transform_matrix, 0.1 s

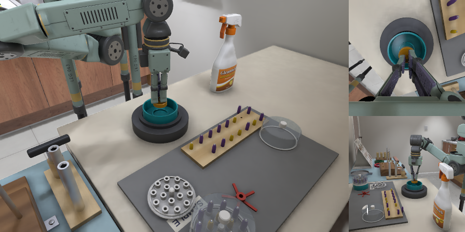R 532 97 110, 1 0 -100, 99 -15 1, 7. Base. Camera 1065 -94 456, -73 34 -60, 40 92 2
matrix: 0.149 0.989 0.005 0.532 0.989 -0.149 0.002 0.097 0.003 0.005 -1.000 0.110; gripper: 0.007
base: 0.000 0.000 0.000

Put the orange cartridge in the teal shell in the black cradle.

matrix: 0.149 0.989 0.000 0.532 0.989 -0.149 0.001 0.097 0.001 0.000 -1.000 0.109; gripper: 0.005
